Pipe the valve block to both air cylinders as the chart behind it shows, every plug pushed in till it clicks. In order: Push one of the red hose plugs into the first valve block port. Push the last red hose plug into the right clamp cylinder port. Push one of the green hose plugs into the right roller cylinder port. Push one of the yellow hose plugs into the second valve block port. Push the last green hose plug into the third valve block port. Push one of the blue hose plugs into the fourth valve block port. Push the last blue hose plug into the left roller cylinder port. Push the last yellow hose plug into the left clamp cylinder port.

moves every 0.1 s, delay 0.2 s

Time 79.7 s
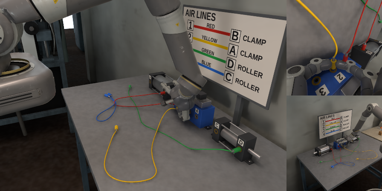C525 R537627494495574567468436569007t500482658i530629653m500513660r470624657e494491428

R509498503
R510498503
hold
R506499502
R502499501
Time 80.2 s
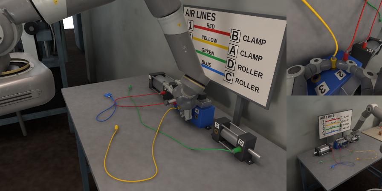C525 R539627495495574567468436569007t500482658i530629653m500513660r470624657e494493429

R498500500
R497500499
R496500498
hold
hold
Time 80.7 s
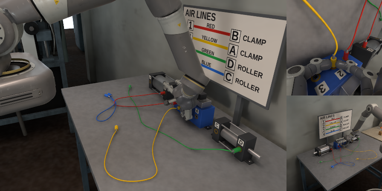C525 R540627495496574567468436570007t500482658i530629653m500513660r470624657e494492429

hold
hold
R499500500t500506497i500500499m500490495r500501499
R500500500t500500501i500501500m500499500r500501500
Rt500498500m500501500
Rt500497500i500502498m500503500r500499501
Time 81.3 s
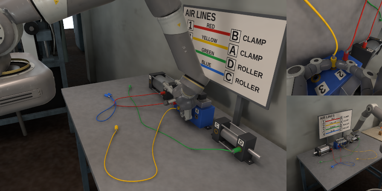C525 R539627495495574567468436569007t500482658i530627655m500513660r470625657e494492429

R499500500t500496500m500505500r500499501
R497501500500499501500t500495500i500499501m500507500
R495501499t500497500i500498502
R495502499500499501500i500497503
R496501499
